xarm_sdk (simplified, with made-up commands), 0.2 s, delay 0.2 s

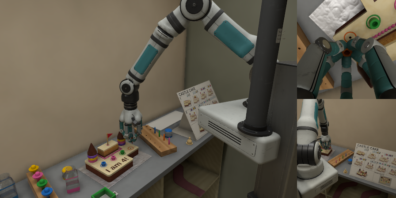R 415 395 956, 0 0 -100, 89 45 0, 13, tips 0 -13 147, 13 -4 147, 8 12 147, -9 12 147, -13 -4 146. Camera -439 674 1441, 87 -37 -31, -40 -92 -1
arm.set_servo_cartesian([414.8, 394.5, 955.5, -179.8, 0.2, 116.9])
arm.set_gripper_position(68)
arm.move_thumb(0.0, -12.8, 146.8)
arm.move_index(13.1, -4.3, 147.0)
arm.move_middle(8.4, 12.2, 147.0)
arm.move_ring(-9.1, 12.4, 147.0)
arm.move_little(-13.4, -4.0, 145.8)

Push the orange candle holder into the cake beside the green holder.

arm.set_servo_cartesian([416.1, 402.5, 944.5, -180.0, -0.2, 115.9])
arm.set_gripper_position(0)
arm.move_thumb(0.0, -1.8, 140.8)
arm.move_index(-1.9, 2.7, 138.0)
arm.move_middle(-1.6, -1.8, 137.0)
arm.move_ring(2.9, 0.4, 138.0)
arm.move_little(-0.4, -2.1, 138.8)
